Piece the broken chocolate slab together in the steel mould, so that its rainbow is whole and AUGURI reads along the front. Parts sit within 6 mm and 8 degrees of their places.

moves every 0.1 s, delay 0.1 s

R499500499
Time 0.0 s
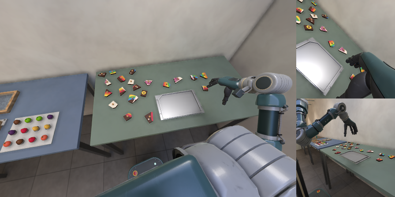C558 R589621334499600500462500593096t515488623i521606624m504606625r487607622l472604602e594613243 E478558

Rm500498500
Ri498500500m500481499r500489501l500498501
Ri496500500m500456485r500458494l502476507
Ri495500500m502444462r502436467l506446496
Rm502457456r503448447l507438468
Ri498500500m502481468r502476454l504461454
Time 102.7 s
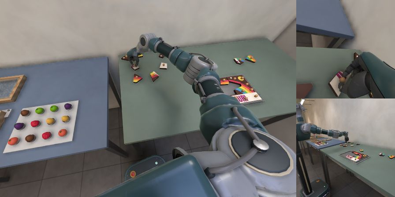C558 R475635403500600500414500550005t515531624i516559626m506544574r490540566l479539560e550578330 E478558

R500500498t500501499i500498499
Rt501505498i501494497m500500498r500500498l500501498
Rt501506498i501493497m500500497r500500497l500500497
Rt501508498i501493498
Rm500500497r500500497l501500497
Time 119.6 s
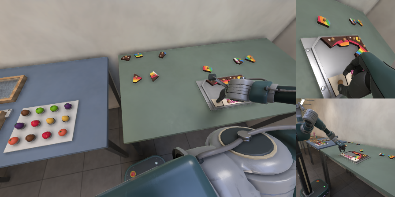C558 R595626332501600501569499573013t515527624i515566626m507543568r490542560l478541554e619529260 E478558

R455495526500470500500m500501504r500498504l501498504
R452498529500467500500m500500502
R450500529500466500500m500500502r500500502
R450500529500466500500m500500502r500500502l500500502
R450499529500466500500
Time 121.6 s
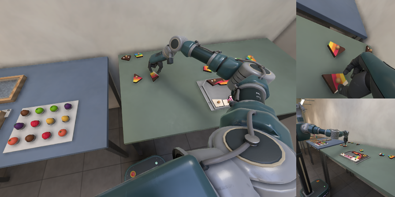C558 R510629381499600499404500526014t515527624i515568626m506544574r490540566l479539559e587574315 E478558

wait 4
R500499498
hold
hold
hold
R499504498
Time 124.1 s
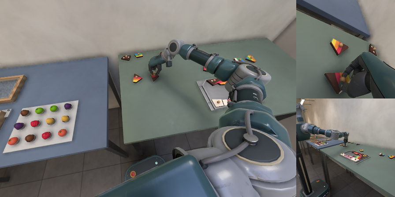C558 R510632381500600499404501527002t515534624i516558625m506544569r491540561l479540555e587575315 E478558

R537473481500527500500m500500497r499501498
R545484477500534500500
R548494476500537500500m500500498r500501499l500501499
R548498476500537501500
R548499476500537501500
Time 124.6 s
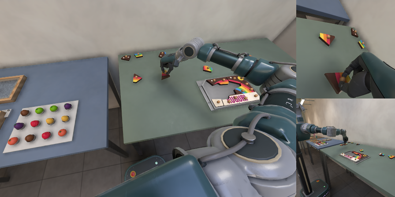C558 R528623373500600499427501568003t515534624i516558625m507544565r490541558l479540553e605563301 E478558

R548499476499538500500r499502499
R548499475499538500500
R548499476500538500500
R549500476500538500500
R549500476500538500500e507479476
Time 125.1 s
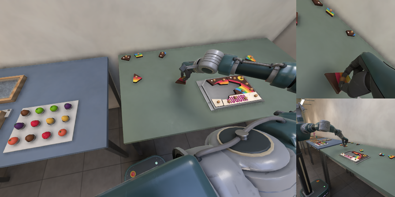C558 R553622361499600499483501599003t515534624i516558625m507544565r490543557l478541552e616547284 E478558

R549500476500538500500e506482477
R549499476500537500500e505483478
R549499476499537500500e503485482
R548499476499537501500e502488483
R544503478500535500500
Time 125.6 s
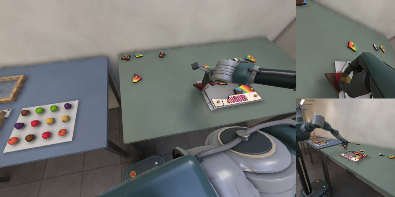C558 R579622350499600500546501589003t515534624i516558625m507544565r490543557l478541552e619537272 E478558

R538508481500529500500
R526513487500521500500
R514516492499512500500
R505514497499505499500
hold
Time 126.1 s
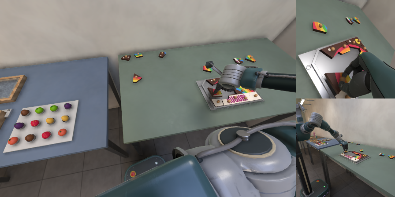C558 R595627342498600500580501560003t515534624i516558625m507544565r490543557l478541552e619535269 E478558

hold
hold
R499499499
hold
R499502499501500500500
R499504500
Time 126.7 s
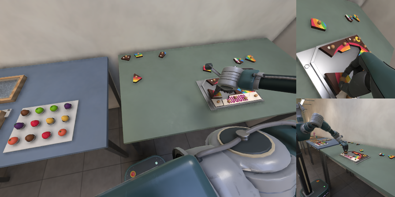C558 R596629342499600500581501559003t515534624i516558625m507544565r490543557l478541552e619536270 E478558

R499505499501501499500
R499505499
R498505498
R498505498500499500500
R498503497
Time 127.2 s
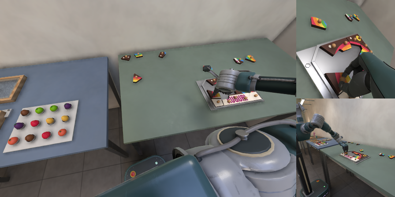C558 R596632342500600501581500558003t515534624i516558625m507544565r490543557l478541552e619537272 E478558

R498501497
hold
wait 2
R499499499t501505499i501496499
Rt500501500i500499500
R499498499t500499500i500501500
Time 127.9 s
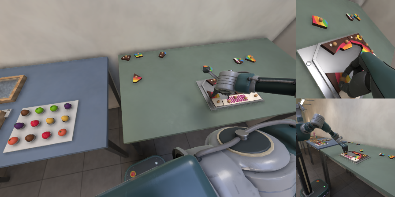C558 R595632341500600501581500559003t515534624i516558626m507544565r490543557l478541552e619537272 E478558

R499497499t500498500i500501500
R499494499t500498500i500502500
R499490499t500497500i499503500
R499487499t500494500i499507500m500500502r500500502l500500502
R499486499t500495500m500498504l500499504
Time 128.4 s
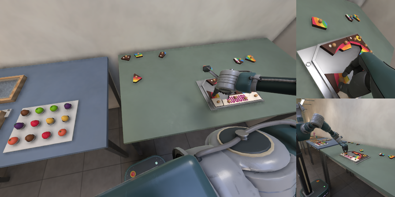C558 R595630341500600501581500559007t515531625i516561626m507544565r490543557l478541552e619536271 E478558

R499485499t500497500m500497505r501497504l500499503
R499485499m500498504r500499503
R500489499m500500502l500500502
Rm500500502r500500502
R499499499r500500502
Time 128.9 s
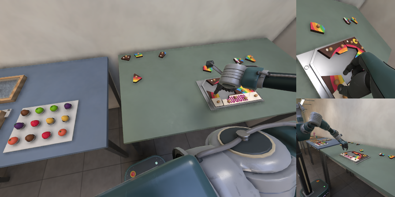C558 R595624341500600501581500559013t515526625i515567626m507542570r490541561l478540556e619534268 E478558

Rm500500502r500500502l501500502
Rr500500502
Rm500501501r500500502
hold
R499500500m499501501r500499501l500499501
Rr500499501
hold
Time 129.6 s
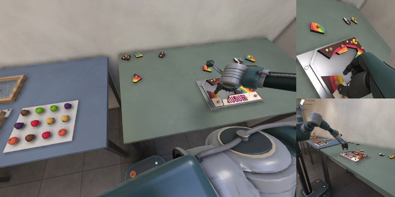C558 R595624341500600501581500559014t515526625i515567626m506542573r490540565l478539559e619534268 E478558

Rm500501501
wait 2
B500499504
B499497516
B497494533
B496491550
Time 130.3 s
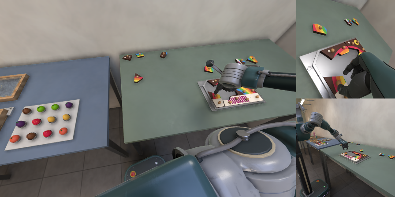C558 R595624341500600501581500559014t515526625i515567626m506543574r490540566l478539560e620534267 E478558

B496488563
B496486570
B496486573
B496487570
B496489563
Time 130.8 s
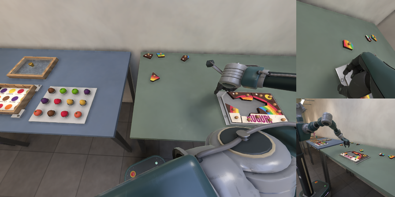C558 R595624341500600501581500559014t515526625i515567626m506543574r490540566l478539560e619534265 E478558

B496491550
B497494534
B499497516
hold
hold
